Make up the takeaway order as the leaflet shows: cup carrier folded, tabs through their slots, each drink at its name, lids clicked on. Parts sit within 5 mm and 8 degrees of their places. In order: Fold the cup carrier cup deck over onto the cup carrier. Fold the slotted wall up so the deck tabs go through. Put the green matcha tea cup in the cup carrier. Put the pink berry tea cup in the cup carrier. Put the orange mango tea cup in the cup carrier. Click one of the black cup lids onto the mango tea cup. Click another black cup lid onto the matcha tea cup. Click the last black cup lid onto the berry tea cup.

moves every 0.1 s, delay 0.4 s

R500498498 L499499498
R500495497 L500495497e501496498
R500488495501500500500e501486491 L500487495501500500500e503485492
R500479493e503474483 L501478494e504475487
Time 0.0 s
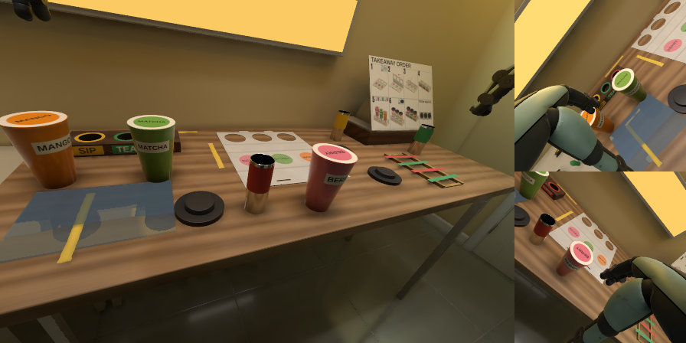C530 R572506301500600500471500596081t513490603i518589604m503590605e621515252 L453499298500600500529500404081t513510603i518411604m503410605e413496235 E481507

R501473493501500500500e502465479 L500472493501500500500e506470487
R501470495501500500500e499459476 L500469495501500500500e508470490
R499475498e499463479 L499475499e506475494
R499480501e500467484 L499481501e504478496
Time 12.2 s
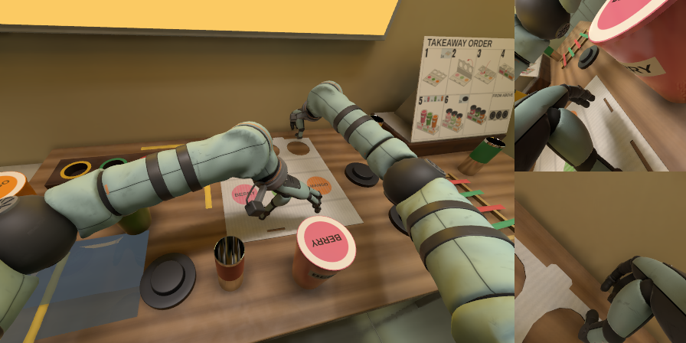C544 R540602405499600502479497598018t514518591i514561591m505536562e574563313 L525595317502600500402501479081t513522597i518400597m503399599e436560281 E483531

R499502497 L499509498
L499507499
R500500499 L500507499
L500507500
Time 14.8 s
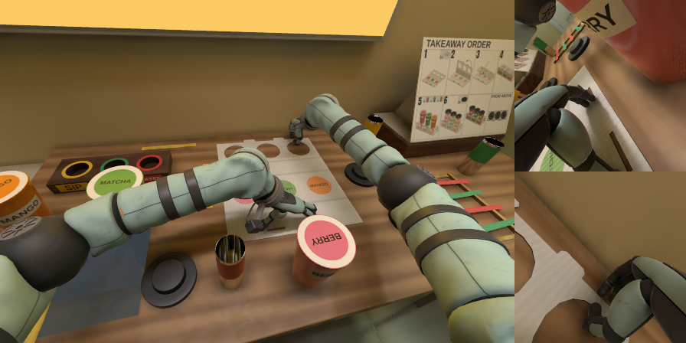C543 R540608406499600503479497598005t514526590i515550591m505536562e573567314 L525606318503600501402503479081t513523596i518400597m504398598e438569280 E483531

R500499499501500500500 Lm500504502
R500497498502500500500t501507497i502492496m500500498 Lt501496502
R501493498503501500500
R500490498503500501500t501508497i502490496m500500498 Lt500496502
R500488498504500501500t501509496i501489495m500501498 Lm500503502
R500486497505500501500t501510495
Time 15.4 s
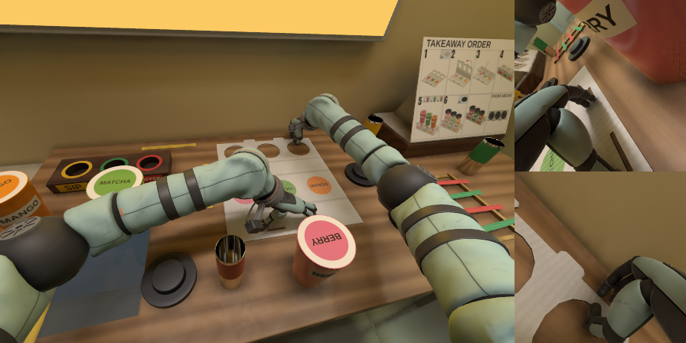C543 R540608406499600503479497598005t514526590i515550591m505537558e573567313 L525606318503600501402503479081t513523596i518400597m503399598e438569280 E483531

R500484496506500501500i501488494 Lt500495502
R500482496507500502500
R500480495508500502500t501511494i501487492m500500499 Lt499495502
R500478494508500502500 Lm499503502
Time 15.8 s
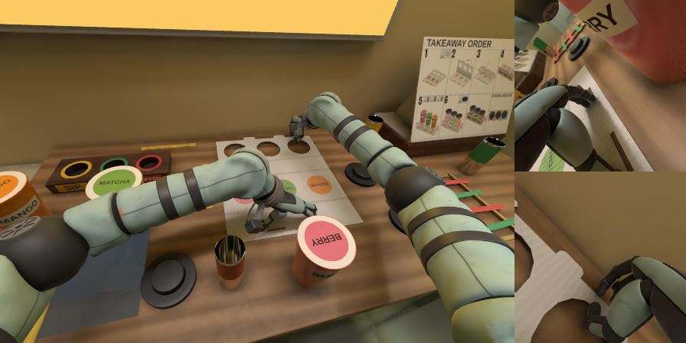C543 R540605406499600508479492597004t515527590i517550592m505537555e577567312 L525606318503600501402503479081t513523596i518400597m504399598e437569280 E483531

R501478493509499502500t500507498i499488493m500500498 L499507499
R502477493509499502500i501492497 Lm498504502
R501483495507500501500t499495504i499503503m500500501
R500492498t499501503i499500502m500499510
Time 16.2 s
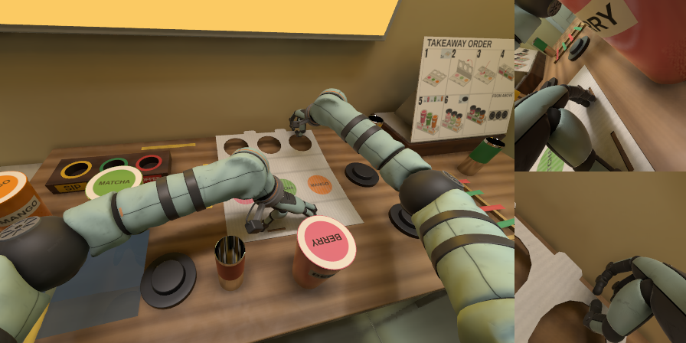C544 R540597405496598519480481596000t516533587i519547592m505538554e583567310 L525606318503600501402503479081t514523596i518400597m505399598e437569280 E483531

Rt499502502
Rt500504501 Lt500495503
Rt500502499i500497498 L500499500500500500500m498505503
Rt501506496i502492495m500500498
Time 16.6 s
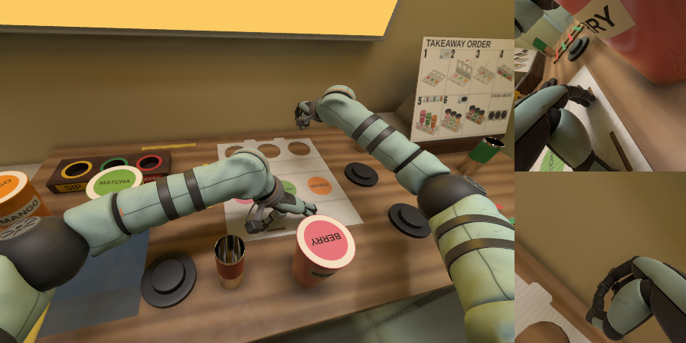C543 R540589403494595531480469593000t515534588i517542590m505537553e590566308 L525606318503600501402503479081t513522596i518400597m504398598e437569280 E483531

Rt502511493i503488492
Rt502512493i503488492m500500497 Lt499496502m499502501
Rm500500497
Rt502511493i503489492m500500498 L499502499m499502500
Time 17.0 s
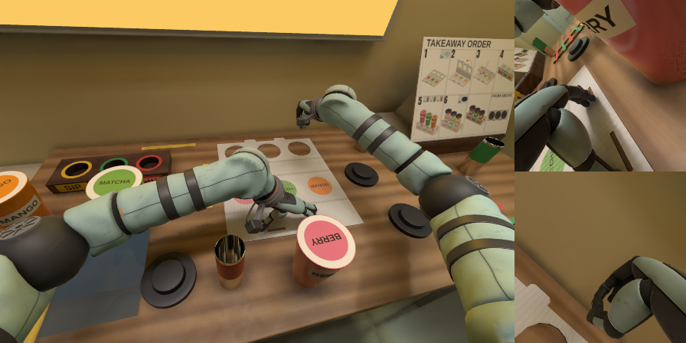C543 R541588403494595531480468593000t515534591i516544592m505536562e590566307 L525606318503600501402503479081t513522596i518400597m504399599e437568280 E483531

Rt501502498i501498496m500500501 L498505499500500501500
Rt500491500i499511499 L498508499499500502500m500502500
Rt499484501i498518500m500499503 Lt499497501
Rt499484502m500500502 Lm500502501
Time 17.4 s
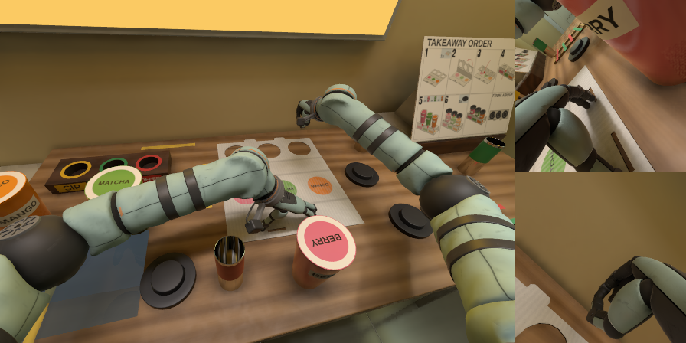C544 R541588403494595531480468593000t515534590i516543592m505536559e590566307 L525606318503600501402503479081t513521597i518400597m503400600e437568280 E483531

Rm500501502 Lm501503502
Rt499496499
Rt500499499 Lt500498502
Lm501503503
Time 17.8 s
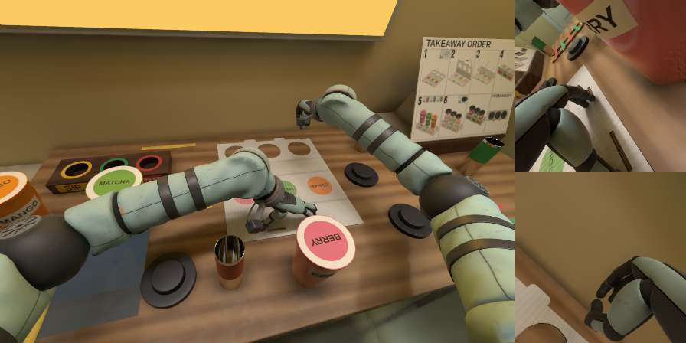C543 R541588403494595531480468593004t515527590i515552591m505536560e590566308 L525606318502600500402502479081t512521597i518400597m502399597e438568280 E483531

hold
hold
Lm501502503
hold
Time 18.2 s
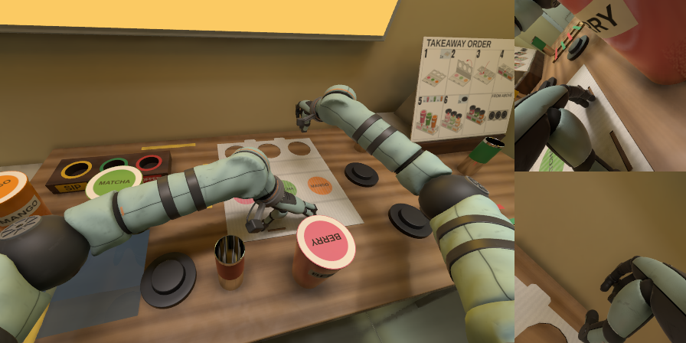C543 R541589403494595531480468593018t514518590i514561592m505537562e590566308 L525606318502600500402502479081t513522597i518400597m503399597e438568280 E483531

R500499500 Lt499498501
hold
R500500500
hold
R500499500 Lt499498500
hold
R500504502495500499500
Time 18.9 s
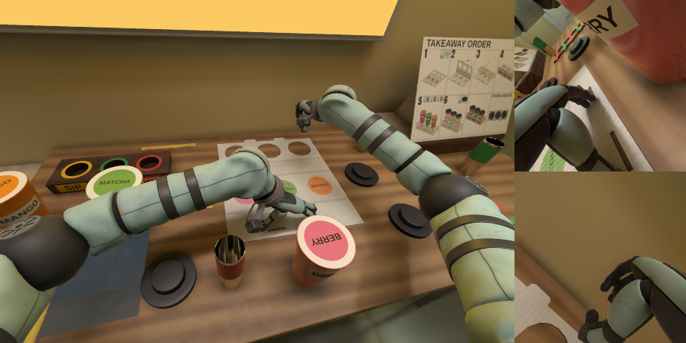C543 R541589403494595531480468593018t514518590i514561592m505537562e590566308 L525606318502600501402502479081t513522597i518400597m503399599e437568280 E483531

R500512505488500498500
R500517506485501497500 Lt500499501
R500519506485501496500
R500518504488500497500 Lm501502501
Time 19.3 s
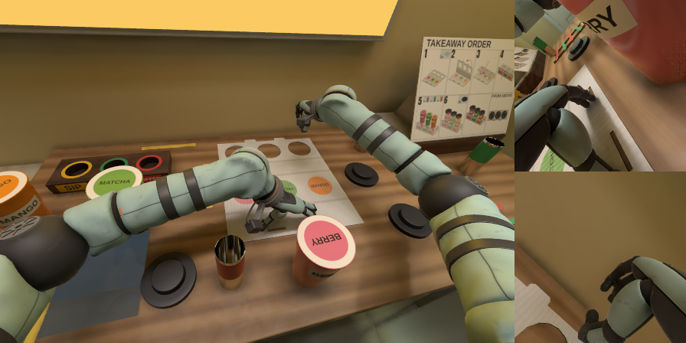C543 R541589403494595530480469593018t514518590i514561592m505537562e590566308 L525606318503600501402503479081t512521597i518400597m503399599e437568280 E483531

R500515502491500498500
R500512501495500499500
R499510500 Lt500499501
R500509499
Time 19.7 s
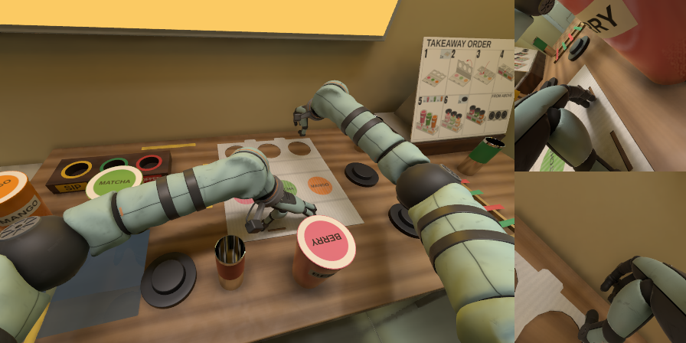C543 R541597405498600509480491598018t514518590i514561592m505537562e580564312 L525606318503600501402503479081t513522597i518400597m503399599e437569280 E483531

R500509499
R500508499
R499508499 Lm502502502
R499507499 Lt499499500
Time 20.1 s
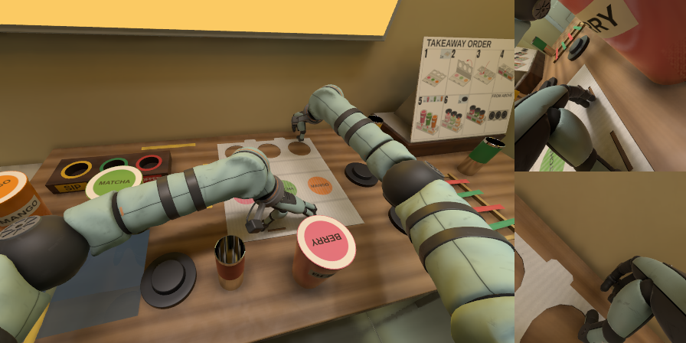C543 R541603406499600503480497598018t514518590i514561592m505537562e574564314 L525606318502600501402502479081t513522597i518400597m503399598e437568280 E483531

R500507499
R500504499
hold
R500502499
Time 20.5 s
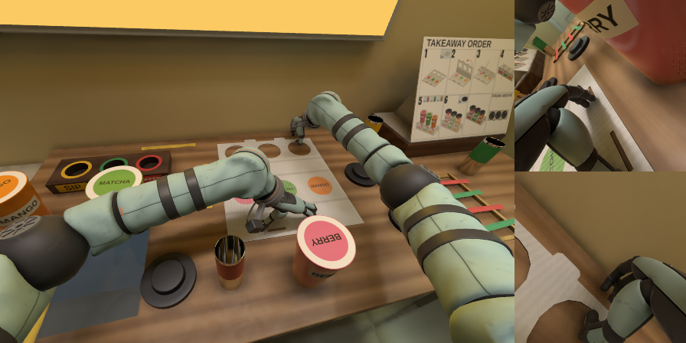C543 R541607406500600503480497598018t514518590i514561592m505537562e574566313 L525606318502600501402502479081t513522597i518400597m503399598e437568280 E483531

Rt500500501
Ri500499500
Rt500504501i500495501
hold
Ri501495500
Rt501503500i501495500 Lt500500501
R500501500i501495500 Lm502502503
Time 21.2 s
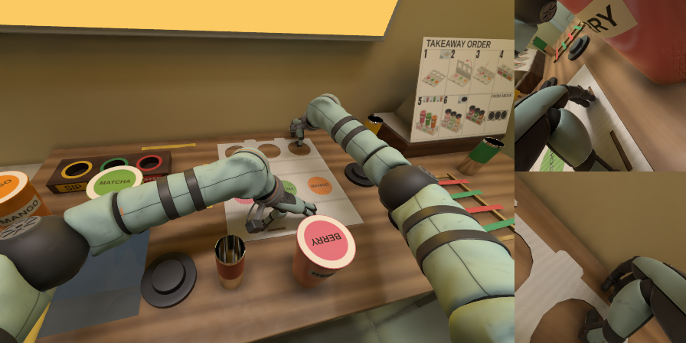C543 R541608406499600503480497598018t514518590i514561591m505537562e573567313 L525606318502600501402502478081t512522597i518400597m503399598e437569280 E483531

Rt501502500i500495500
R500501499t500503500i500495500
Rt500503500i500496500 Lt500500499
Rt500504501i500496501
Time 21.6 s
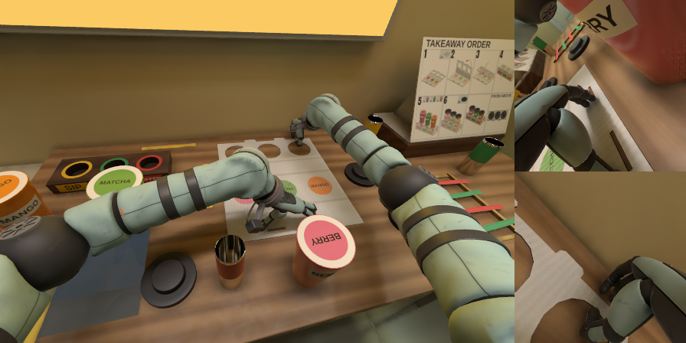C543 R541608406500600503480497598012t514521590i515555591m505537562e573567314 L525606318502600501402502478081t512522597i518400597m503399598e438569281 E483531

Ri500501501 Lt499500499
Rt501504500i500501500 Lm501502501
Rt501502498i501497498
Rt501506497i502491496m500500497
